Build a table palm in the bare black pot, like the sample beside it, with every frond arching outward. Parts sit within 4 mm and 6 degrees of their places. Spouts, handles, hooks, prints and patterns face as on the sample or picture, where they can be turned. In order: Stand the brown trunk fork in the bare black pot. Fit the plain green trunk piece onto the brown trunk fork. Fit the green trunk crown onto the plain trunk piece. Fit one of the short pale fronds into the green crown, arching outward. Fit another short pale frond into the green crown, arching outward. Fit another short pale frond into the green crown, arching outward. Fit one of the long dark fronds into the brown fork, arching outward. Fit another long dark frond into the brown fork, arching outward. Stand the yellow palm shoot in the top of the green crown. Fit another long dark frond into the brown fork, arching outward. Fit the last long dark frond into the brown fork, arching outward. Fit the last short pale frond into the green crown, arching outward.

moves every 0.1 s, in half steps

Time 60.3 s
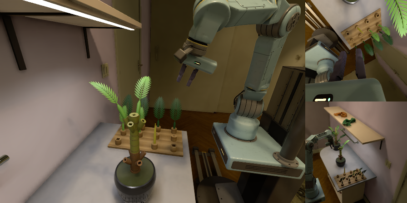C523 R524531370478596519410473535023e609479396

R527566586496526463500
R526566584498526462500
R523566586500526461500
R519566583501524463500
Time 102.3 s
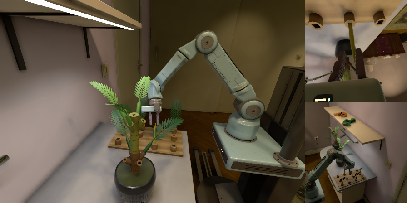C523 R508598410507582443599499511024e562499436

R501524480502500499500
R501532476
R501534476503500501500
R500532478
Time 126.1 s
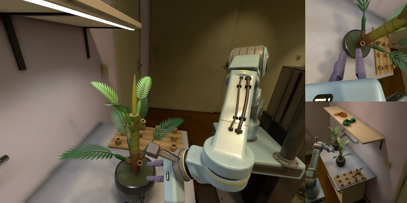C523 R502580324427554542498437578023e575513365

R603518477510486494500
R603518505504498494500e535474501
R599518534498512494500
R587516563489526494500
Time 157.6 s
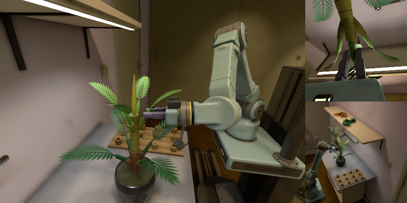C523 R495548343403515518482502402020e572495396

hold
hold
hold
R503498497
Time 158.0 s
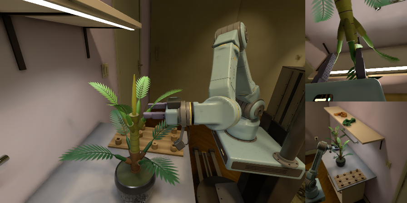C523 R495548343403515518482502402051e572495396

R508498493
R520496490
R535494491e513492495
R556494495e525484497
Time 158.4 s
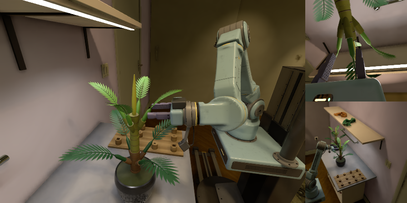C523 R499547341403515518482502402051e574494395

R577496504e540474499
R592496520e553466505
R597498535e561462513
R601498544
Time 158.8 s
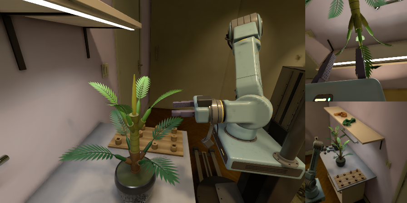C523 R518547345403514518482502402051e584487396

R602492546
R599488545
R591490542
R578494534
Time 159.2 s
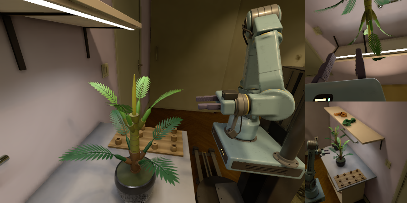C523 R539545355403514518482502402051e601479402

R554498524
R531500514
R513500506
hold
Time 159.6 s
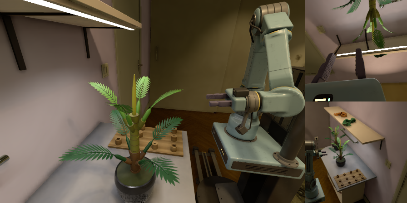C523 R547544358403515518482502402051e607477404

hold
hold
hold
hold
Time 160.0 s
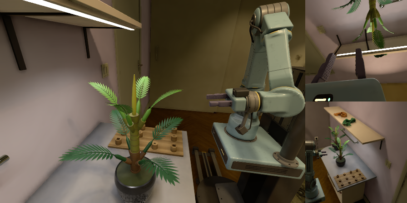C523 R547544358403515518482502402051e607477404

hold
hold
hold
hold
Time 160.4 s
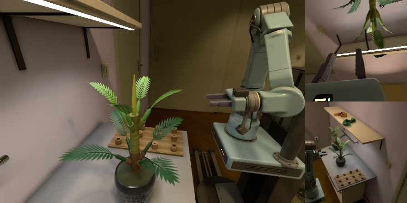C523 R547544358403515518482502402051e607477404

done
